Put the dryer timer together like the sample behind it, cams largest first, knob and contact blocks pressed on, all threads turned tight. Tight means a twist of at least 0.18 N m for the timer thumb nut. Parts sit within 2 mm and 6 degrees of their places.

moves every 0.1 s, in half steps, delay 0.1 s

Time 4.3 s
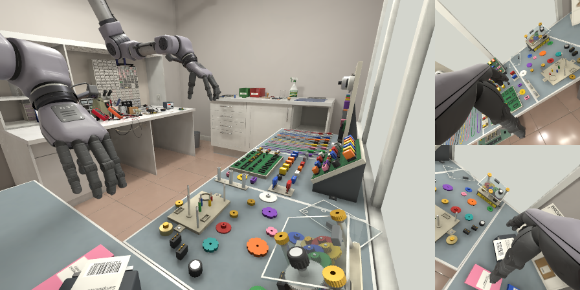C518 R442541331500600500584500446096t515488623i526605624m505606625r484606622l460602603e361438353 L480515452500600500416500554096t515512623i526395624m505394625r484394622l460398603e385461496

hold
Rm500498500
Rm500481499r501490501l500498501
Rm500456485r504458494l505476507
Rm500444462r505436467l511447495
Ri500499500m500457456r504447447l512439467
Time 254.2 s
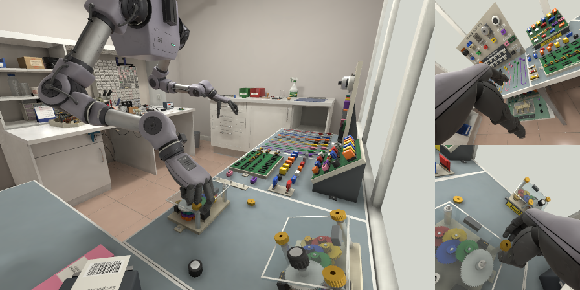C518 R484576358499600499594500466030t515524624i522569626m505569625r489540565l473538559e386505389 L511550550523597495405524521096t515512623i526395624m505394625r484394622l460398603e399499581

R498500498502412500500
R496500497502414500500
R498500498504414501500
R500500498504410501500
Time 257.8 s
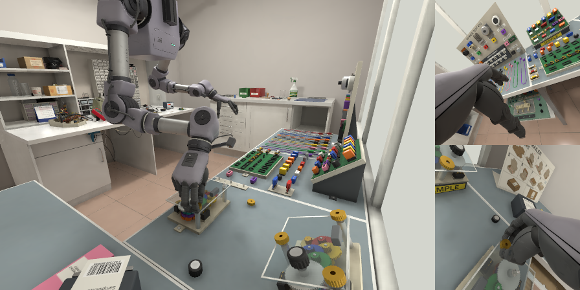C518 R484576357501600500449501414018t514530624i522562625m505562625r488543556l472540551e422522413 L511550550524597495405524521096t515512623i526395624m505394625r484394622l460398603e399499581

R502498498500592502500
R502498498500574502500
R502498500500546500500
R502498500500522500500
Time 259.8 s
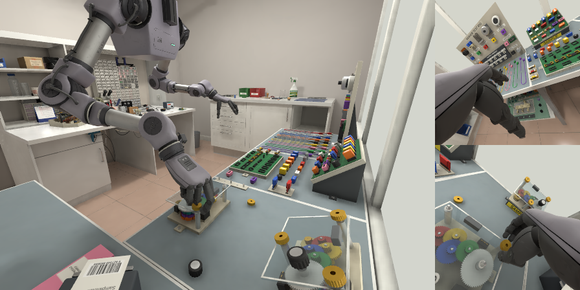C518 R484576358499600499594500467030t515524624i522569626m505569625r489541563l473537557e386505389 L511550550523597495405524521096t515512623i526395624m505394625r484394622l460398603e399499581

R498500498502412500500r500500503
R496502497502414502500r500500502
R498502498502414502500
R500498498504412501500
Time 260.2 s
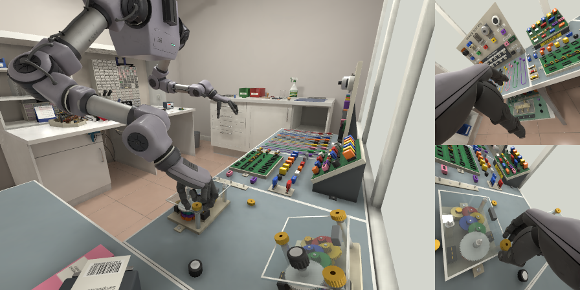C518 R483576358500600498595501531029t515525624i522569626m505569625r489540566l473538559e391495374 L511550550523597495405524521096t515512623i526395624m505394625r484394622l460398603e399499581

R500498498504404501500
R500498498504398501500
R500498502504396501500
R498498502502396502500t500501500i500498500m500499500
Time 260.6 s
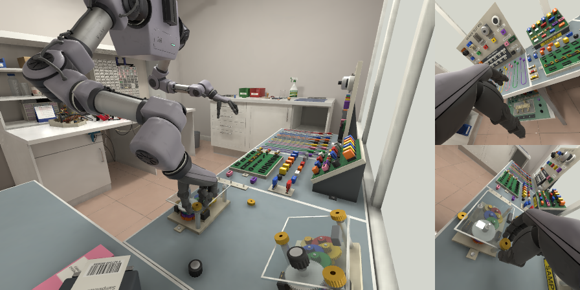C518 R483576357501600499549501587029t515525624i522569626m505569625r489540566l473538559e408499371 L511550550524597495405524521096t515512623i526395624m505394625r484394622l460398603e399499581

R498498500502398504500t500505500i499495500m500495500
R500498500502396504500i499494500
R502498502502414504500t500505500i499494500m500495500
R500498500501432504500t500504500i500499499m500495500
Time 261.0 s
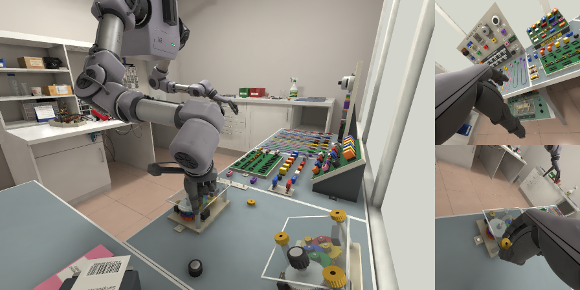C518 R484576357502600500479500598021t515529625i522565626m505565625r489540566l473538559e429506379 L511550550524597495405524521096t515512623i526395624m505394625r484394622l460398603e399499581

R498498500501484504500t500499500m500495500
R498498500501536504500t500503499i499494499m500498499
R496500501500574502500t501511497i499490498m500496498r500500498l500500499
R498500500500594502500t502519494i499487497m500493496r500500497l500500497
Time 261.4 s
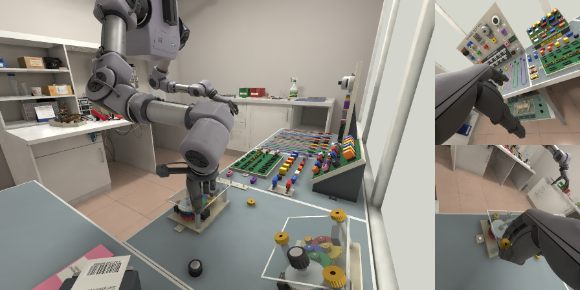C518 R483576358500600500495500600020t515529624i522563626m505563626r489540566l473538559e425505377 L511550550523597495405524521096t515512623i526395624m505394625r484394622l460398603e399499581

R498498500500602502500t503521493i499488496m500491496
R500498502500604500500i499488496m500491496r500500497
R500500502502606498500r500500497l500500498
R500500502502604498500l500500498
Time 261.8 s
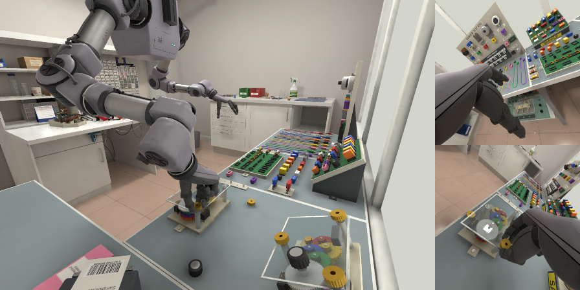C518 R483576358499600499566501575018t514530624i522563626m505562625r489540562l473538556e403497371 L511550550523597495405524521096t515512623i526395624m505394625r484394622l460398603e399499581

R500500502500602500500r500500497l500500498
R500500502500596498500l500501498
R500500502500592498500
R502498502500590498500r500501497l500501498
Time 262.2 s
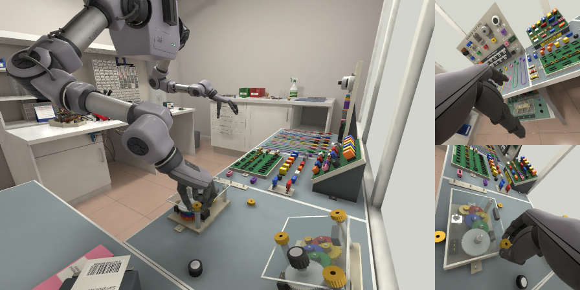C518 R483576358499600500598501522018t515530624i522563626m505563625r489540559l473538554e391495373 L511550550523597495405524521096t515512623i526395624m505394625r484394622l460398603e399499581

R502498502500592498500
R502500502500596498500
R504500501500602498500r500501499l500501499
R504500501498606500500
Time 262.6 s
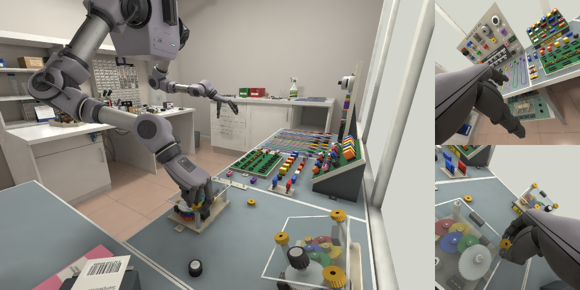C518 R483576358500600501590501456018t514530624i522563626m505563625r488541557l473539552e386505389 L511550550523597495405524521096t515512623i526395624m505394625r484394622l460398603e399499581

R504498499498608500500
R504498499498608500500
R504500499498608500500
R504498498498608500500
